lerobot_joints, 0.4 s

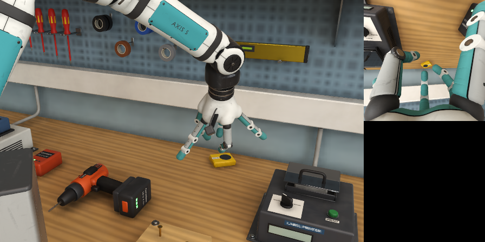R joints 77 21 100 20 49 -86, 251 -547 251, 30 -13 -95, 95 -4 31, 41, tips 0 -30 146, 112 -37 130, 16 23 146, -16 23 146, -112 -37 130. Torso joints 780. Camera -480 -163 629, 87 -34 -37, -36 -93 0
{"j1.pos": 77.3, "j2.pos": 20.6, "j3.pos": 100.4, "j4.pos": 20.5, "j5.pos": 49.4, "j6.pos": -86.1, "grip.pos": 26, "thumb_x.pos": 0.0, "thumb_y.pos": -29.6, "thumb_z.pos": 146.4, "index_x.pos": 111.9, "index_y.pos": -36.6, "index_z.pos": 130.0, "middle_x.pos": 16.2, "middle_y.pos": 22.9, "middle_z.pos": 146.3, "ring_x.pos": -16.2, "ring_y.pos": 22.9, "ring_z.pos": 146.3, "little_x.pos": -111.9, "little_y.pos": -36.6, "little_z.pos": 130.1, "t1.pos": 780.3}

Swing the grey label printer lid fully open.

{"j1.pos": 84.5, "j2.pos": 29.0, "j3.pos": 90.4, "j4.pos": 22.1, "j5.pos": 49.4, "j6.pos": -77.7, "grip.pos": 27, "thumb_x.pos": 0.0, "thumb_y.pos": -29.0, "thumb_z.pos": 146.2, "index_x.pos": 113.1, "index_y.pos": -36.9, "index_z.pos": 128.8, "middle_x.pos": 17.0, "middle_y.pos": 23.6, "middle_z.pos": 146.2, "ring_x.pos": -17.0, "ring_y.pos": 23.6, "ring_z.pos": 146.2, "little_x.pos": -113.1, "little_y.pos": -36.9, "little_z.pos": 128.8, "t1.pos": 780.3}
